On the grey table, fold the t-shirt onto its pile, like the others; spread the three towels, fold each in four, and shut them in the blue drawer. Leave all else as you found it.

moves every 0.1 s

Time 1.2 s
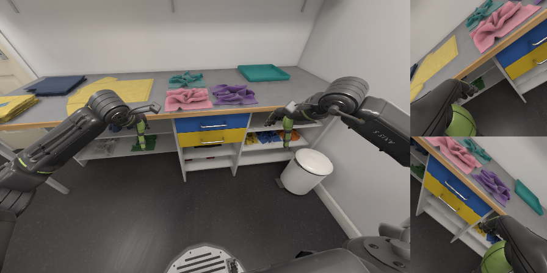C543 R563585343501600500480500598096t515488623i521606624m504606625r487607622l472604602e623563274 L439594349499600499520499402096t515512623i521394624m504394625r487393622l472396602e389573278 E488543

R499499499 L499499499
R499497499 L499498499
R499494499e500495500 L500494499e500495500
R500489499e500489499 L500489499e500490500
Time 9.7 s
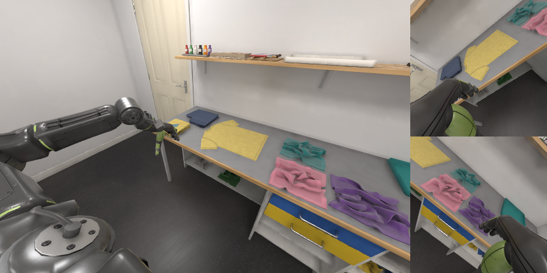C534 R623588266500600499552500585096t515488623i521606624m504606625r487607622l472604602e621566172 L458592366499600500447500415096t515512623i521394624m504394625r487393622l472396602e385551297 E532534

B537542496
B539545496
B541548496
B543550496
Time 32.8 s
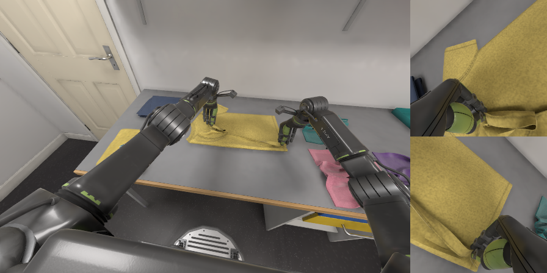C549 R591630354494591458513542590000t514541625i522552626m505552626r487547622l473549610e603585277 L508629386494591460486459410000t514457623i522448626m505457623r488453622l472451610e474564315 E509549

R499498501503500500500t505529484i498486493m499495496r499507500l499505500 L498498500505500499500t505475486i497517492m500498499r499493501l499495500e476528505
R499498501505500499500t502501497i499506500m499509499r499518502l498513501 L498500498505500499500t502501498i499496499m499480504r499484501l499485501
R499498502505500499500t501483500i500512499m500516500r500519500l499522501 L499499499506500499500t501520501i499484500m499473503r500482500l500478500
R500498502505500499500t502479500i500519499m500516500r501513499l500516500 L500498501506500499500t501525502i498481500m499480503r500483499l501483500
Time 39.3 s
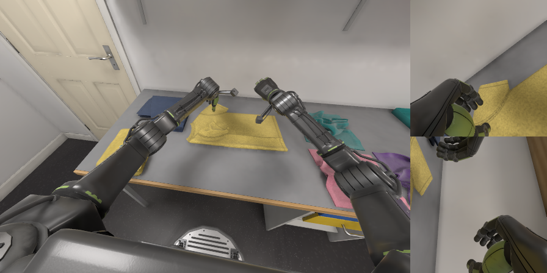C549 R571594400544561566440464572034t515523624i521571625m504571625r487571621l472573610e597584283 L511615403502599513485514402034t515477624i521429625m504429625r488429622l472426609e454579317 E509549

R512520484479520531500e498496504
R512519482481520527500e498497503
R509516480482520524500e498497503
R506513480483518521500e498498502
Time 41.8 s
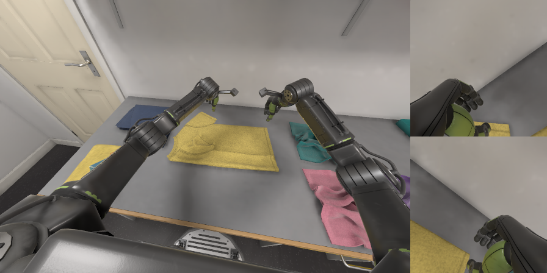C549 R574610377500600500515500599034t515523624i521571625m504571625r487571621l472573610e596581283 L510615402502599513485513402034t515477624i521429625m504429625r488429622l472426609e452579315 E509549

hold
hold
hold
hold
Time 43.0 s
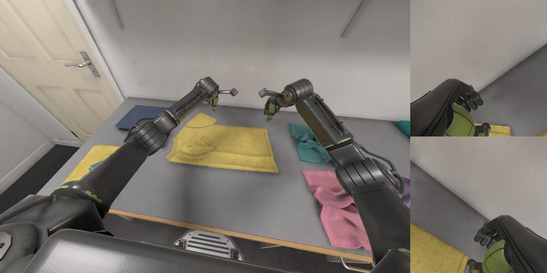C549 R574611378500600500515500599034t515523624i521571625m504571625r487571621l472573610e597582285 L510615404502599512485512402034t515477624i521429625m504429625r488429622l472426609e454579317 E509549

R501516497 L481505506493500501500
R501517497 L480508506492501501500
R501519496 L480511506494501501500
R501519497 L480513505497500500500
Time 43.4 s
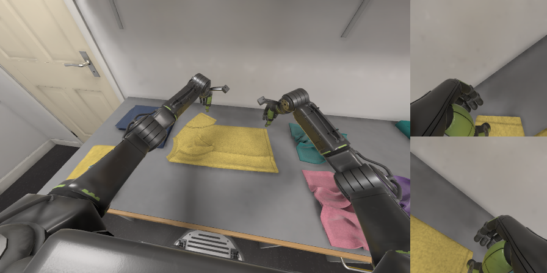C549 R575619377500600500515500599034t515523624i521571625m504571625r487571621l472573610e597586282 L501619407500600501484501401034t515477624i521429625m504429625r488429622l472426609e455575318 E509549

R501518498 L482515504
R500517498 L484517503
R499515498 L487517502
R499512499 L490514502
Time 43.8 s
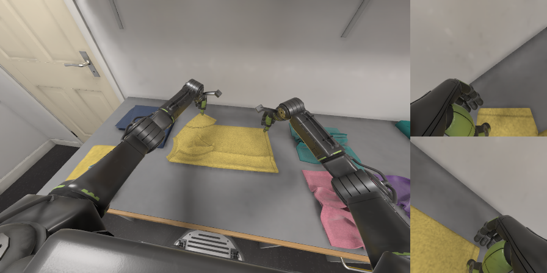C549 R576627376500600500515500599034t515523624i521571625m504571625r487571621l472573610e597589280 L495627409500600500485500401034t515477624i521429625m504429625r488429622l472426609e453577317 E509549

R500506499 L494508500
hold
hold
hold
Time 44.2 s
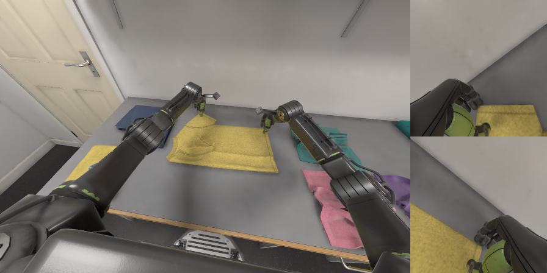C549 R576629376500600500515500599034t515523624i521571625m504571625r487571621l472573610e596590280 L493629409500600500485500401034t515477624i521429625m504429625r488429622l472426609e453578317 E509549

R499500499 L499500499
R499503500 L499502499
R499505500 L500504498
R499505500 L499505497
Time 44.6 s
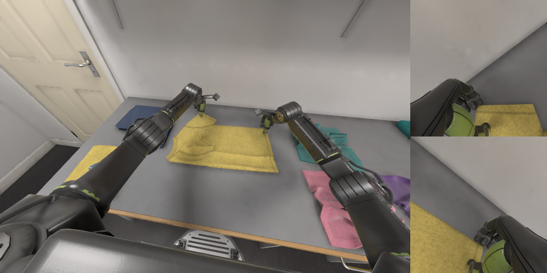C549 R576631377500600500515500599034t515523624i521571625m504571625r487571621l472573610e596590280 L494631409500600500485500401034t515477624i521429625m504429625r488429622l472426609e454578317 E509549

R498505500 L499505497
R498505500 L498505498
R499504500 L499504498
R500503500 L499503498500500500500
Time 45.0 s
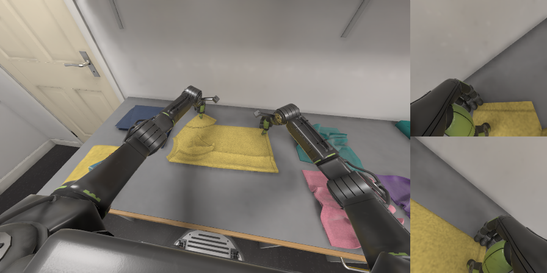C549 R576633377500600500515500599034t515522624i521571625m504571625r487571621l472573610e595591280 L493633409500600500485500401034t515477624i521429625m504429625r488429622l472426609e454579317 E509549

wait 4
Li500500501
Rt499501501
Lm500499500
hold
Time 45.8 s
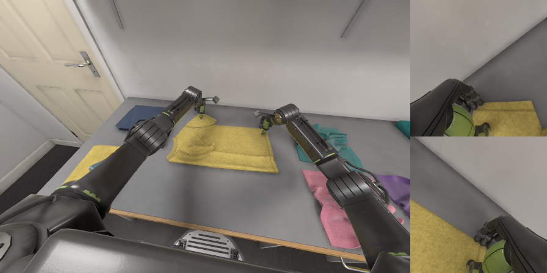C549 R576633378500600500515500599034t515522625i521571625m504571625r487571621l472573610e595591281 L493634409500600500485500401034t515477624i521429626m504429625r488429622l472426609e455579317 E509549

Rt500505500i500498500m500498500r500498500l501498500 Lt499499501i500505500m500503500r500502500l500502500
R500501498t500507499i500495500m500496500r500496500l500495500 L499500498t500496500i500507499m500505500r500505500l500505500
R500501496t500508499m500496500 L499500496t500495500i500508499m500505500
R499501495t500507499i500495500m500496500r500496500l500495500 L499501495t500494500i500507500m500505500r500505500l500505500
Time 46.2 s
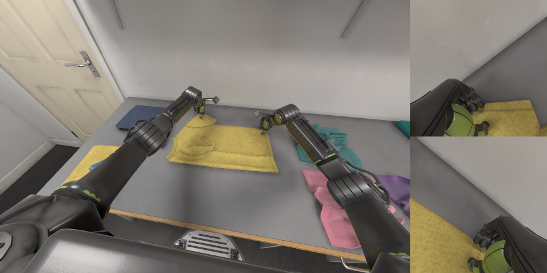C549 R575633377500600500515500599025t515527625i521567625m504567625r487568621l472569610e595591280 L493634409500600500485500401025t515474625i521436625m504434625r488433622l472431609e454579317 E509549

R499501495i500495500m500496500r500496500l500494500 L498500495t500495500i500505500m500505500r500505500l500505500
R500501495t500504500i500495500m500496500r500496500l500494500 L498501495t500495500i500505500m500505500r500505500l500505500
R500501496t500504500i500495500m500495500r500496500l500494500 L498501495t500495500i500506500m500505500r500505500l500505500
R499501495i500495500m500495500r500496500l501493500 L498501494t500495500i500506500m500505500r500505500l500505500
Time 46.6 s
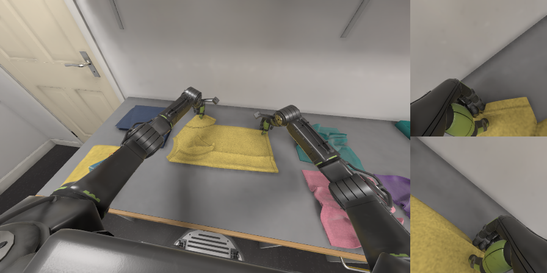C549 R575633375500600500515500599015t515532624i521561626m504562625r487563621l472561610e596592279 L493634407500600500485500401013t515468625i521441626m504440626r488439622l472437609e451581316 E509549

R499501495t500504500i500494500m500495500r500496500l501493500 L499501494t500495500i500507500m500505500r500505500l500505500
R500501496t500503500i500494500m500495500r500496500l500493499 Lt499495500i500508500m500505500r500505500l500505500
R500501497500501500500t500503500i500494499m500495500r500496500l500494499 Lt500495500i500508499m500506500r500505500l500505500
Rt500503500i500493499m500495500r500496500l500494500 Lt500494500i500508498m500506500r500505500l500505500
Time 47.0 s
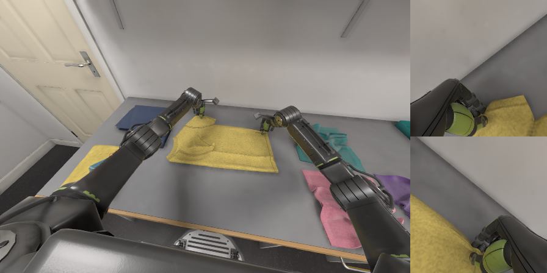C549 R575633374500600500516500599005t515536624i521555626m504556625r487558621l472553609e597593278 L493634406500600500485500401002t515464625i521448626m504446626r488445622l472443609e450583316 E509549

Rt500504500i500493499m500495500r500496500 Lt500493499m500506499r500505500l501506500
Rt500504500m500495500r500496500 Lt500492499m500506499r500505500l501506500
Rt500505500i500494499m500495500r500495500 Lt500493498m500501499r500506500l501505500
Rt500506500m500494500r500495500 Lt502475490i498513494m500505497
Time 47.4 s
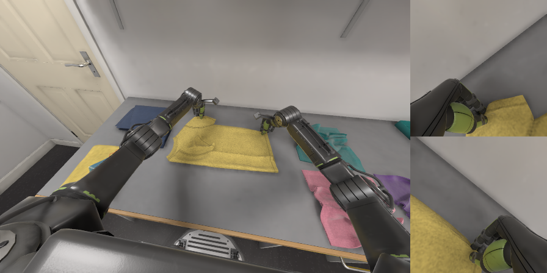C549 R575633375500600500516500599000t515537625i522552626m504552626r487553621l472550610e597593278 L493634406500600500485500401000t515462626i522449626m504449625r488452622l473450609e450583316 E509549

Rt500505499i499496499m500498499r500493500 Lt505460479i497522489m501510494
Rt502524490i498486494m501493496 Lt507453471i496528486m501513493l500501500
Rt505540479i497477489m501488493
Rt507547471i497472485m501486492
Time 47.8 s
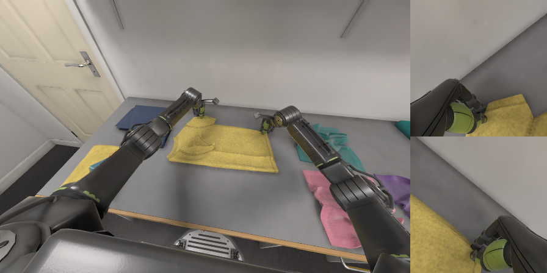C549 R575633375500600500516500599000t515539625i521551626m504549625r487547621l472549610e597593278 L493634406500600500485500401000t515460625i522449626m505449625r488453622l473451609e450583316 E509549

L499501499
hold
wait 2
R500499499 L499494498
R500496498 L499486497
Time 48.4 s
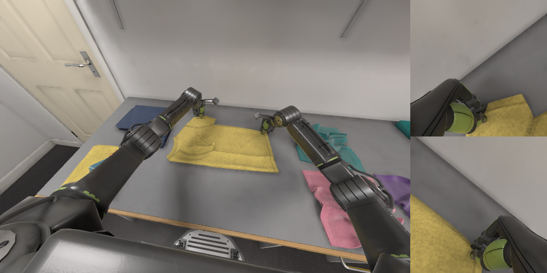C549 R575633374500600500516500599000t515540625i521552626m504549625r487546621l472549610e597592278 L493633406500600500485500401000t515460625i522449626m505449625r488454622l473451609e449583316 E509549

R499493498 L499480496
R499490497 L499478495
R500489497 L498477493
R500489497 L498477491
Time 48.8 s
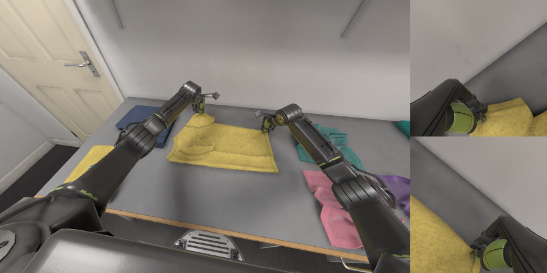C549 R575630373500600500516500599000t515540625i521552626m504549625r487546621l472549610e598592278 L493624404500600500485500401000t514459624i522450626m505449625r488454622l473451609e445582316 E509549

R499489497 L499478489e489495502
R499490496 L498478488e489496502
R498490495 L497478484e488499500
R499490493 L497479480
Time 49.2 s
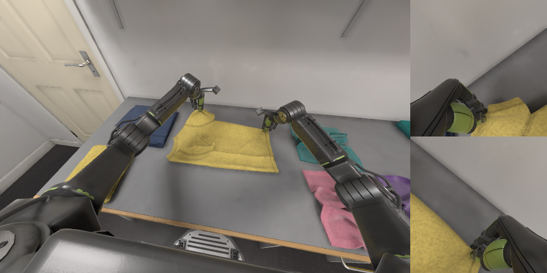C549 R575626372500600500516500599000t515540625i521552626m504549625r487546621l472549610e599591277 L492615399500600500485500401000t514459624i522450626m505449625r488454622l473451609e439582316 E509549

R499489491 L497481478
R499491490 L497483477
R499493490502500500500 L496486477501500500500
R499494490503500499500e509499492 L496489476503500500500
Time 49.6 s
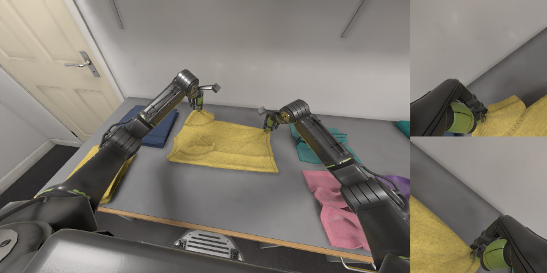C549 R575623368500600501516499599000t515540625i521552626m504549625r487546621l472549610e602591275 L491608389500600501485502401000t514459624i522450626m505449625r488454622l473451609e433584315 E509549

R499495490504500499500 L497491476504501499500
R498495489505500499500 L497492477505501499500
R498496489505500499500 L497494478505500500500
R499496490505500499500 L497495479504500500500
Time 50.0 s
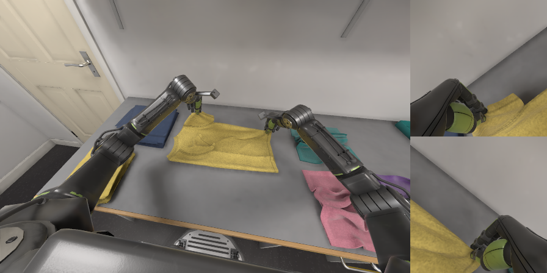C549 R574621365502600508516492598000t515540625i521552626m504549625r487546621l472549610e606591270 L490605380501600509484509402000t514458624i522450626m505449625r488454622l473451609e426588311 E509549

R499498490505500500500 L497496480504500499500
R499498492504500500500 L497498483503500499500
R499498495 L498499490502500500500
hold
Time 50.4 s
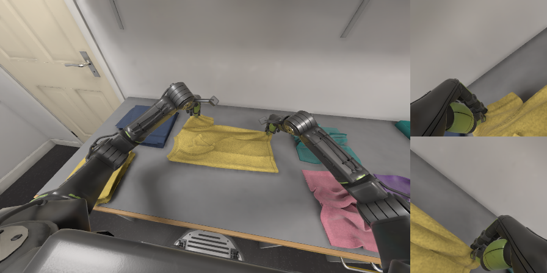C549 R574620362502599514516486598000t515540625i521552626m504549625r487546621l472549610e608592267 L489604373502599514485514402000t514458624i522450626m505449625r488454622l473451609e422591309 E509549

L500499499
hold
hold
hold
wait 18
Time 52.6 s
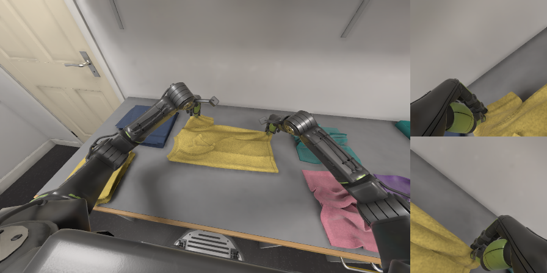C549 R574621362502599513516486598000t515540625i521552626m504549625r487546621l472549610e608592267 L489604373502599514485514402000t514458624i522450626m505449626r488454622l473451609e422591309 E509549

hold
hold
hold
Lm500514492
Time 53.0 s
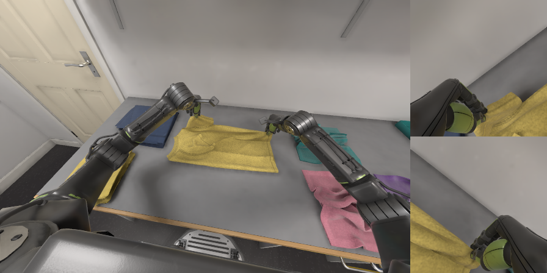C549 R574621362502599513516486598000t515540625i521552626m504549625r487546621l472549610e608592267 L489604373502599514485514402000t514458624i522450626m505449626r488454622l473451609e422591309 E509549

hold
hold
hold
hold
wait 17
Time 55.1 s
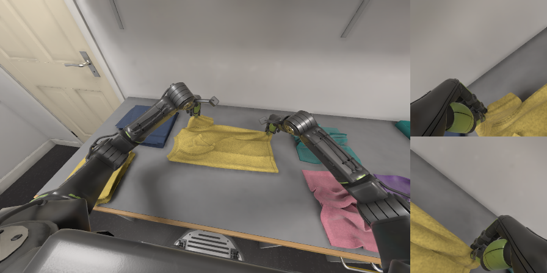C549 R574621362502599513516486598000t515540625i521552626m504549625r487546621l472549610e608592267 L489604373502599514485514402000t513457624i522450626m503449625r488454622l473451609e422591309 E509549

R499499496501500500500 L499499493501500500500
R499499494502500499500 L498500487502500500500
R499499492503500499500 L496501483503500499500
R499499492503500500500 L496501482503500499500
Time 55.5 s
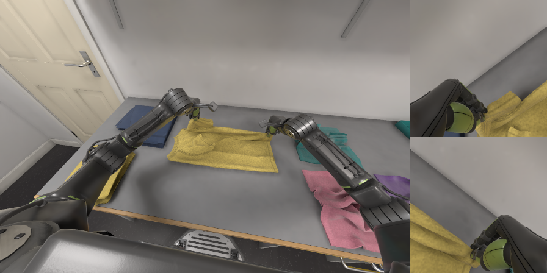C549 R574621359503599517515483597000t515540625i521552626m504549625r487546621l472549610e609593265 L488604368503598517485517403000t513457624i522450626m503449625r488454622l473451609e419593307 E509549

R499500492503500500500 L497502481503500500500e490504493
R499501492504500499500 L497503480503500500500
R499501491504500499500 L497504479503500499500
R498501491503500499500 L497505479503500499500
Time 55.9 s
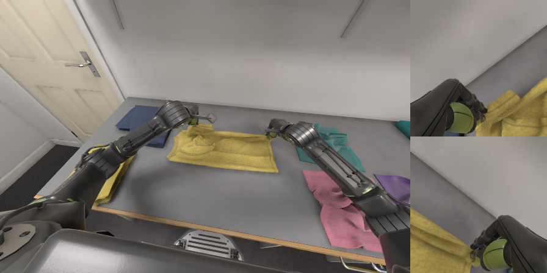C549 R573621356504598522515478596000t515540625i521551626m504549625r487546621l472549610e610595260 L487606359504597522485522404000t513457624i522450626m503449625r488454622l473451609e415596303 E509549

R499501491504500499500 L497506478503500500500
R499502491504500500500 L497507478504500500500
R499503491504500500500 L497510478504500500500
R498503491504500499500 L497512479504500500500
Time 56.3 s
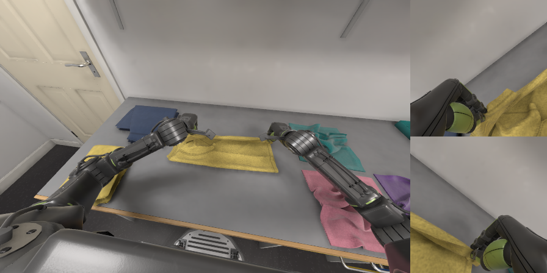C549 R573623353504596528515472595000t515540625i521551626m504549625r487546621l472549610e612596256 L485610350504596528485528405000t513457624i522450626m503449625r488454622l473451609e411600298 E509549

R498504491504500499500 L497514480504500499500
R499504491504500499500 L497515481503500499500
R499504492503500500500 L497516482503500500500t509457473e491507486
R499505492503500500500 L498516483503500500500e492506487
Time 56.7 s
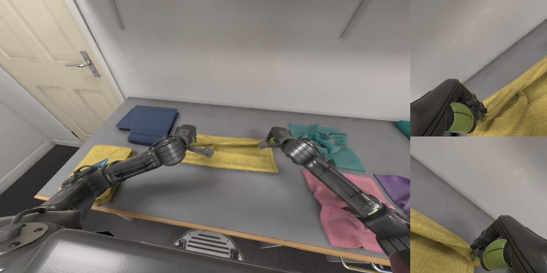C548 R573625350505594533515467593000t515540625i521551626m504549625r487546621l472549610e613598251 L485617343505594533485533407000t513457624i522450626m503449625r488454622l473451609e407604291 E509549

R499505493503500499500 L498515485503500500500e493507487
R499505494502500499500 L498514487e494506488
R500506494502500500500 L499514488502500499500e495506488
R500505495 L499514489
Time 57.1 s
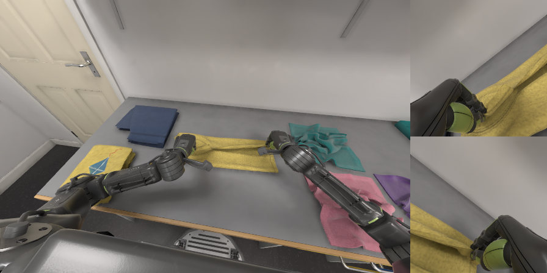C548 R573628347505593536515464592000t515540625i521551626m504549625r487546621l472549610e613599247 L484624337506593536485536408000t513457624i522450626m503449625r488454622l473451609e404606285 E509549

R499505495501500500500 L498513491501500500500
R499504496501500499500 L498510493501500500500
L499506495
hold
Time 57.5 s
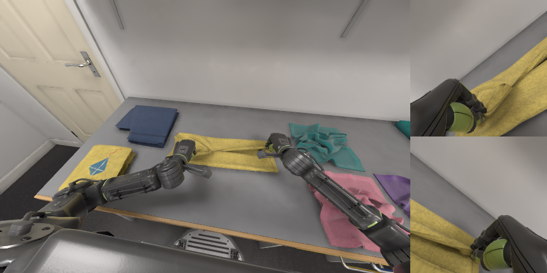C548 R572629347506593537514463592000t515540625i521551626m504549625r487546621l472549610e613600246 L484627335506593537486537408000t513457624i522450626m503449625r488454622l473451609e403608282 E509549

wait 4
L499499500
hold
L500499500
L500499500
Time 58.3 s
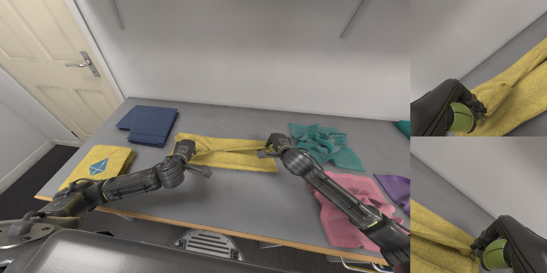C548 R572629347506593537514463592000t515540625i521551626m504549625r487546621l472549610e613600246 L484627335506593537486537408000t513457624i522450626m503449625r488454622l473451609e403608282 E509549

hold
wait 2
R500499501 L500499501
R500499504 L500499504
R500499505 L500499505
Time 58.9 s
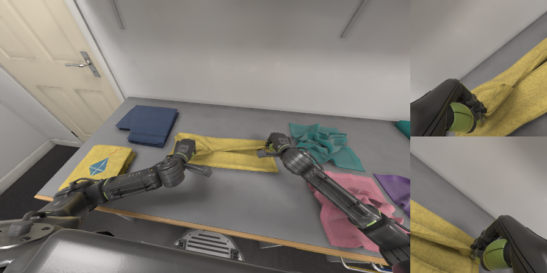C548 R572629348506593537514463592000t515540625i521551626m504549625r487546621l472549610e613600247 L484628336506593537486537408000t513457624i522450626m503449625r488454622l473451609e403608282 E509549

R501499505 L500499505
R501499505 L501499505
R501499505 L501499505
R500499503501500500500 L500499503501500500500
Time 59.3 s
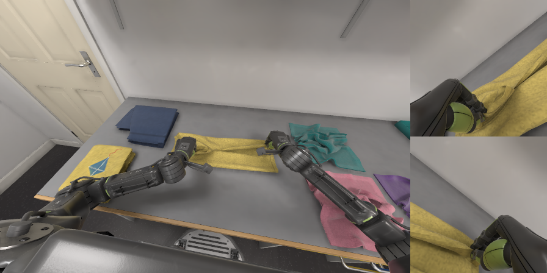C548 R573630350506593537514463592000t515540625i521551626m504549625r487546621l472549610e612600248 L484628339506593537486537408000t513457624i522450626m503449625r488454622l473451609e404608283 E509549

hold
hold
hold
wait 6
R500498498499500500500t506540477i497476488m501490494r500503501l499501500 L499499498499500500500t508462477i496523488m502511494r500497500l499498500
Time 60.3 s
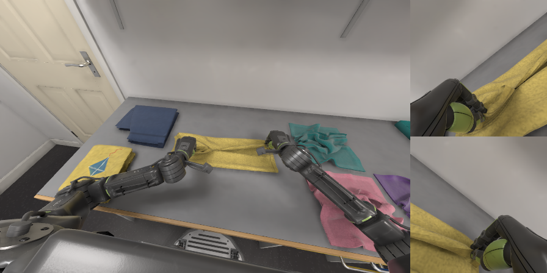C548 R573630350506593537514462592000t515540625i521551626m504549625r487546621l472549610e612600248 L484628339506593537485538409000t513457624i522450626m503449625r488454622l473451609e404608283 E509549

R499499497498500501500t502519491i499492496m500502498r499512501l498508501 L499499497498500500500t505483491i498506496m501499498r500492500l498490501
R499499497497500501500t500492499i500512499m499512499r499522502l499519501 L499498496497500500500t503510500i499487500m501487500r499481501l498483501
R499499496496500500500t499482500i499518500m498516500r499521500l500521500 L499499496496500501500t502521501i499485499m501481500r500481500l500481500
R499499495496500500500t500478500i499521499m498518500r501513499l501514499 L499499495496500501500t503525502i499479500m501482500r500487500l501488499
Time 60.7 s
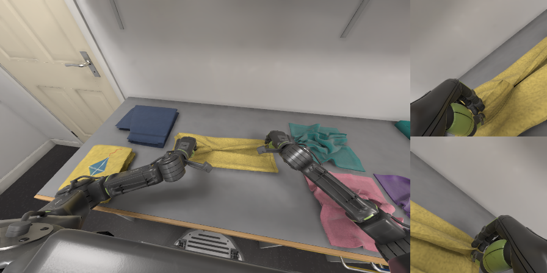C548 R573630349505594533515467593010t515535623i521560625m505560624r486566623l471566611e612600249 L484628338505594533485533407010t515463623i521441625m504438625r487437622l471436610e404607284 E509549

R499499494496500501500t500486501i499513500m499512501r501506499l501507499 L499499494496500501500t501516501i500486500m501491500r500491499l501493499
R499499493494500501500t500496500i500503499l501503499 L499500493494500501500t500505500i500494500m500498500l501495499
R499499493492500501500m500501500 L499500493492500501500
R498499492491500501500i500498500 L499500492491500501500t500499500i500502500
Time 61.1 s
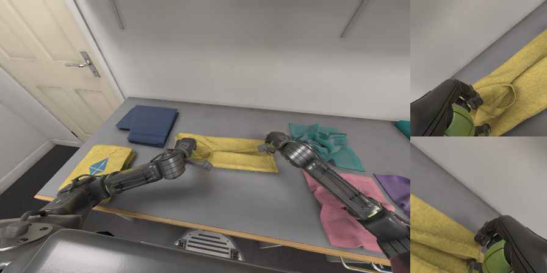C548 R572630346504597524515476596034t515522624i521572625m504571625r487571622l472573609e613598250 L484628335504597524485524404036t515478624i521428625m504429625r487429621l472427609e405607285 E509549

R498499490491500501500e504492506 L499499491491500501500t500499500e502496506
R497499487491500502500 L498499488491500501500
R497499484491500502500 L497499485491500502500
R496499483491499501500 L497499484491500502500
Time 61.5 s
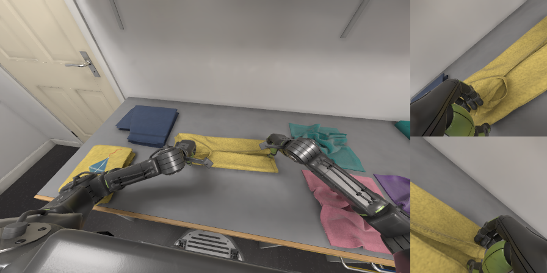C548 R571631340501599510516490598033t515522624i521571625m504571625r487572622l472573609e614595251 L483628329502599510484511402034t515478624i521429625m504429625r487428621l472427609e406606287 E509549

R497498485491499501500 L498499486491500501500
R498496488493500501500 L498498490494500501500
R500494492 L497495493496500501500
R501488493499500500500 L497489495
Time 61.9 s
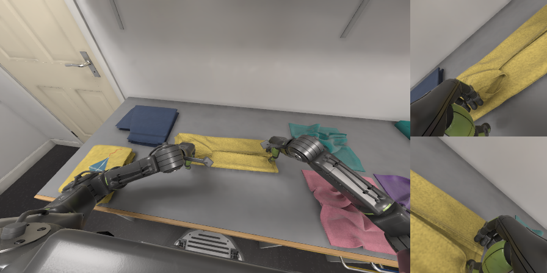C548 R571629335500600501515499599033t515522624i521571625m504571625r487572622l472573609e615594252 L482628325500600501484501401034t515478624i521429625m504429625r487428621l472427609e407606288 E509549

R502482494 L497483496
R503478495 L496478497
R504476496 L496476497
R505476497 L496477498
